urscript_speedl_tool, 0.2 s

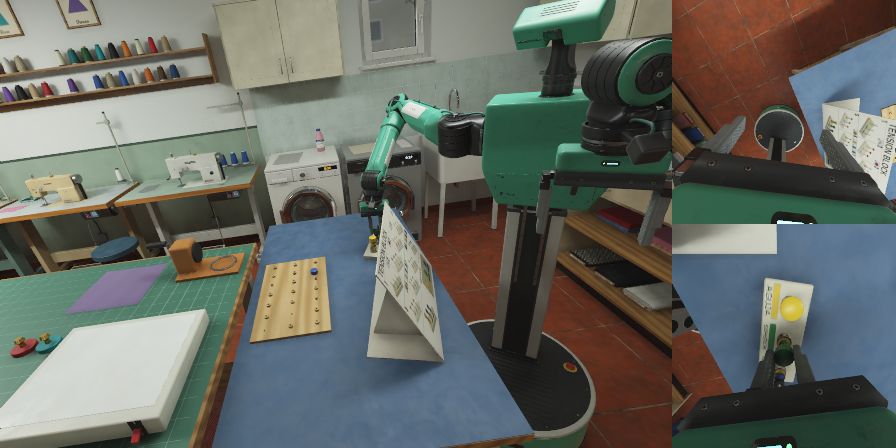R 87 609 1154, 0 100 0, -100 0 0, 26. L 341 258 417, 0 100 0, -86 0 50, 110. Base. Camera 1511, -5 44 90, 99 12 0

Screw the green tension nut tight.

speedl(in_tool([0.001, -0.002, 0.001, 0.00, 0.00, 0.02]), a=5) # right
rq_move(255) # right
speedl(in_tool([0.000, 0.000, 0.000, 0.00, 0.00, 0.00]), a=5) # left
rq_move(0) # left
set_base([0.000, 0.000, 0.00])
